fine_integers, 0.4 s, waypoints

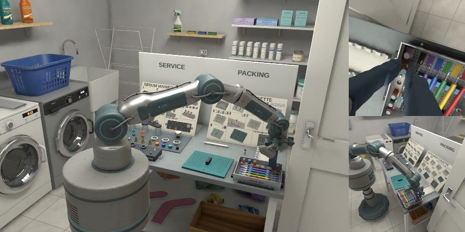R 714 -329 42, 18 8 -98, -86 -47 -20, 13. Base. Camera -481 -954 786, 62 70 -37, 75 -66 2
71358,-32917,4164,-25535,15249,-1692,1278,0,0,0

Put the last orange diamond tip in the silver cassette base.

71358,-32912,3832,-25537,15250,-1697,1002,12,-6,1
